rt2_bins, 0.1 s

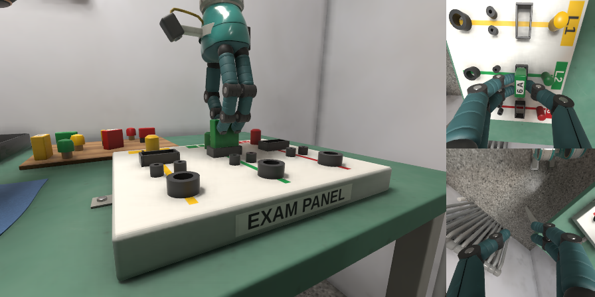R 429 -305 161, 0 2 -100, 1 100 2, 34, tips 0 -26 145, 12 25 146, -12 25 147. L 477 96 80, -3 -4 -100, 76 65 -5, 12, tips 0 14 145, 12 -15 147, -12 -15 147. Base. Head 14 12. Camera 179 23 103, 95 24 -20, 25 -97 0

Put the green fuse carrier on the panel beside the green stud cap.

0 128 128 128 128 128 128 186 128 128 128 128 128 128 128 128 128 128 128 126 128 128 128 255 128 128 128 128 128 128 128 128 128 128 128 128 128 128
